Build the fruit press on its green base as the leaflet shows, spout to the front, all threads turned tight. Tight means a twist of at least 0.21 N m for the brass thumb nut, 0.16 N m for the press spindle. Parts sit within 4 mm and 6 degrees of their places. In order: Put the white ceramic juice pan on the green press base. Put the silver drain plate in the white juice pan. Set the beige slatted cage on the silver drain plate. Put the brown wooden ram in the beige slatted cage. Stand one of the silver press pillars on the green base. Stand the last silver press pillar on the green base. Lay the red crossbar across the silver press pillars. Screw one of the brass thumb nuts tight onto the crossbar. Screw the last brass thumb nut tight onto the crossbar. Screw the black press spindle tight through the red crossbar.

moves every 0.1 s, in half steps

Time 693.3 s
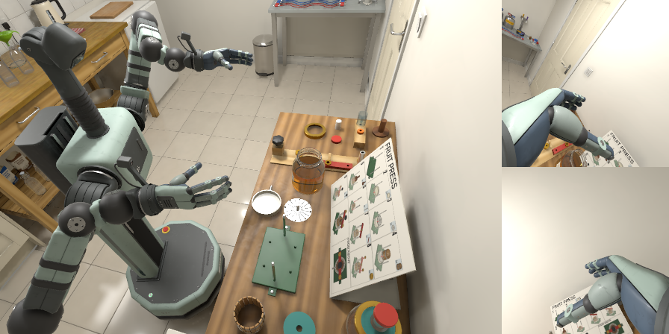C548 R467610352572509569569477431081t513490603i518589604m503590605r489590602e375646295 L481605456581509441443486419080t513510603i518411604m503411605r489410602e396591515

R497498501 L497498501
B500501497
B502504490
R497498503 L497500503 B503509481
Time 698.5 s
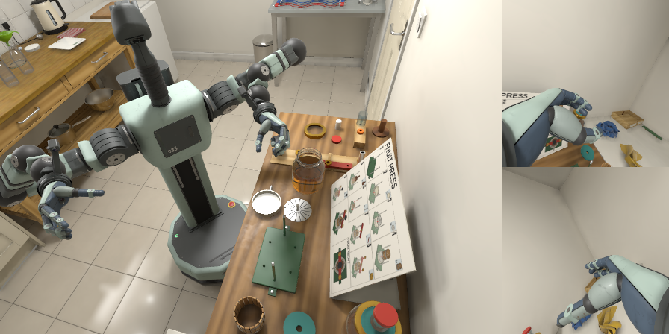C548 R405610334597509476479477405081t513490603i518589604m503590605r489590602e308646381 L497627382461528412411515544031t513482605i520439606m505438605r492466556e524619494

L492550510507530475500i500501500m500501500
L492550510507530475500t500493499i500505499m500506499r500500499
L494550511509530475500t500498500i500501500m500501500r500500499
L492550510509530475500t500494499i500503499m500503499
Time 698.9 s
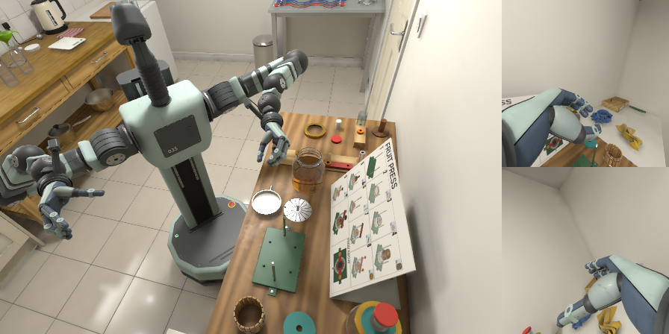C548 R405610334597509476479477405081t513490603i518589604m503590605r489590602e308646381 L495639385449540424427527563024t513479604i520442605m505442605r492466555e527632501

L492550510509530475500t500502500i500498500m500498500r500500501
L492550510509530475500r500500501
L490552509509528475500
L490552509509528475500
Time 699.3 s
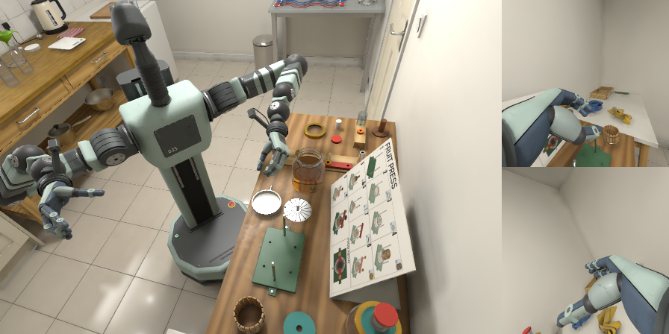C548 R405610334597509476479477405081t513490603i518589604m503590605r489590602e308646381 L493651387443555439449534579027t513480604i520441605m505441605r492466556e528638504

L490550509509528475500
L490550509508530477500
L491550507508530477500
L491550507509528475500
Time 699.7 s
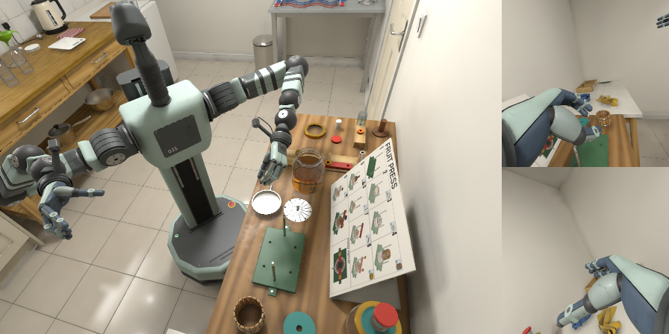C548 R405610334597509476479477405081t513490603i518589604m503590605r489590602e308646381 L491663389442568456474536590027t513481604i520441605m505441605r492466556e528639502

L490552509509528475500
L490550509508528477500
L488550509508528477500
L488550509509528475500
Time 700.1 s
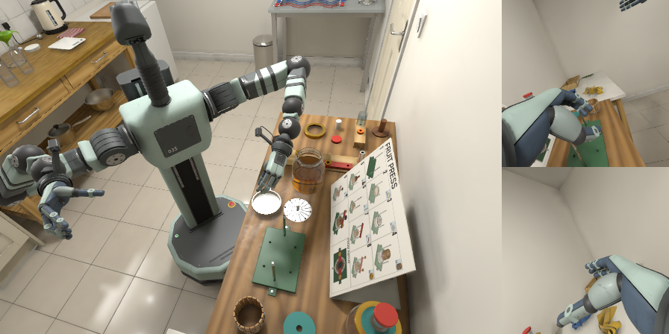C548 R405610334597509476479477405081t513490603i518589604m503590605r489590602e308646381 L489675391447580472500533595027t513481604i520441605m505441605r492466556e529637498

L488550509509528475500
L488550509509528475500
L488552511508528477500
L488552511508528477500
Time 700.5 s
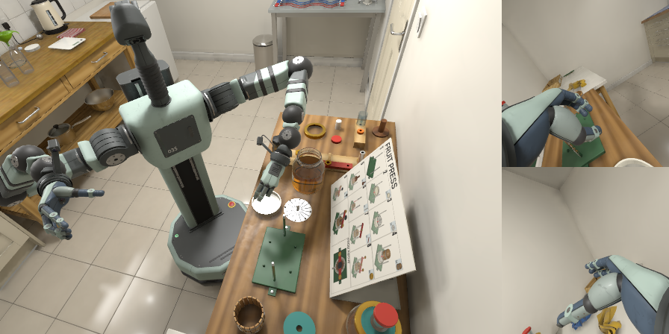C548 R405610334597509476479477405081t513490603i518589604m503590605r489590602e308646381 L487687393459590488526525593027t513481604i520441605m505441605r492466556e530634490

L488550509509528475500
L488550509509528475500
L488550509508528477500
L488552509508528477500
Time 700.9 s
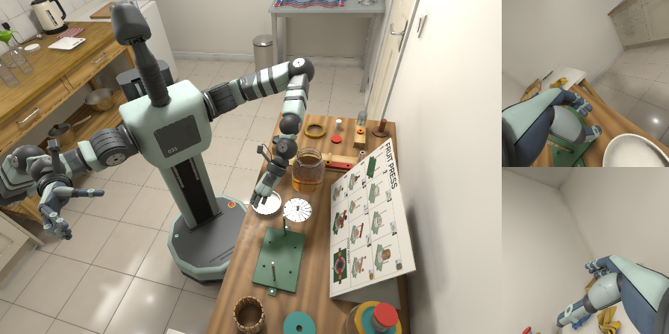C548 R405610334597509476479477405081t513490603i518589604m503590605r489590602e308646381 L485698395474597501549512586027t513481604i520441605m505441605r492466556e530630480

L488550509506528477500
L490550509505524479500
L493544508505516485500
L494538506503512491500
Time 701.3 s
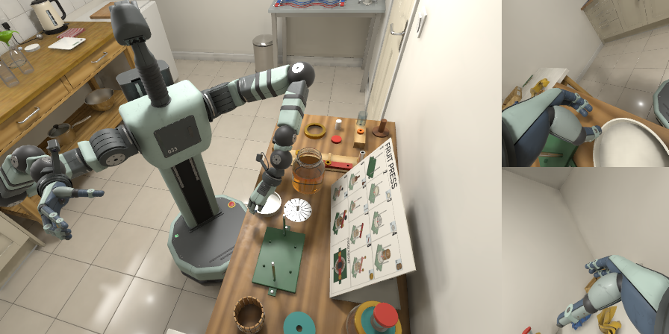C548 R405610334597509476479477405081t513490603i518589604m503590605r489590602e308646381 L484709397488599508563501578027t513481604i520441605m505441605r492466556e528628470

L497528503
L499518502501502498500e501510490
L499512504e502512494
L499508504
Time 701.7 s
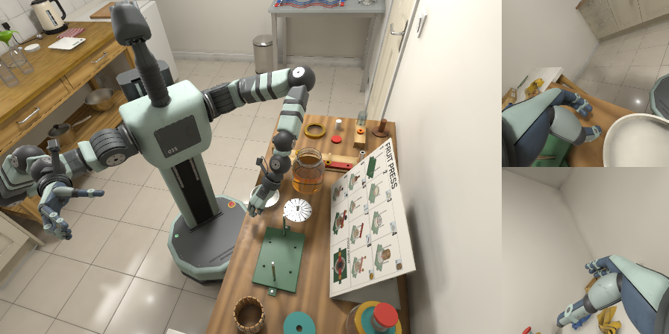C548 R405610334597509476479477405081t513490603i518589604m503590605r489590602e308646381 L483713397490599509565500576027t513481604i520441605m505441605r492466556e529630467

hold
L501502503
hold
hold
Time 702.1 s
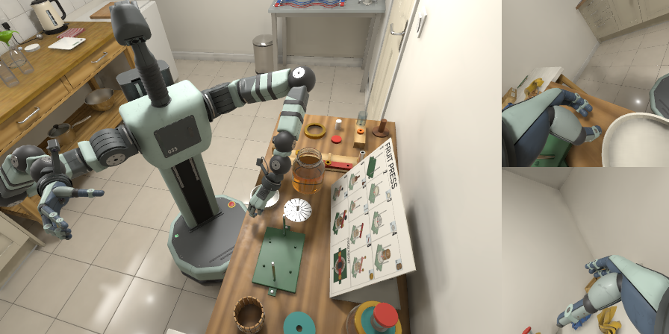C548 R405610334597509476479477405081t513490603i518589604m503590605r489590602e308646381 L483714397490599509565500576027t513481604i520441605m505441605r492466556e529630467

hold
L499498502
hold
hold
